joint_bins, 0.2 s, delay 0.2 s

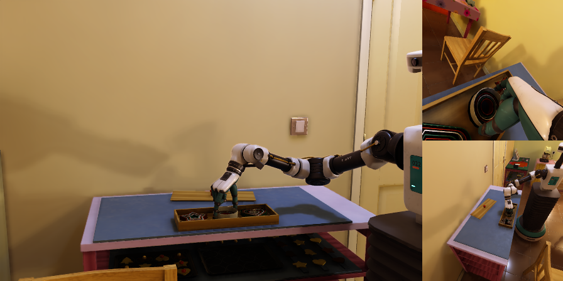R joints 22 61 98 73 -74 -14, 504 -471 52, 0 0 -100, 93 37 0, 58, tips 15 -4 125, 15 96 126, 6 44 67, -10 41 60, -22 40 54. Torso joints 270. Base. Camera 1035 830 532, -34 -93 -16, -94 34 0

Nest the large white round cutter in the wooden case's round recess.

128 125 126 126 128 126 115 128 128 128 128 128 128 128 128 128 128 128 128 128 128 128 128 128 128 128
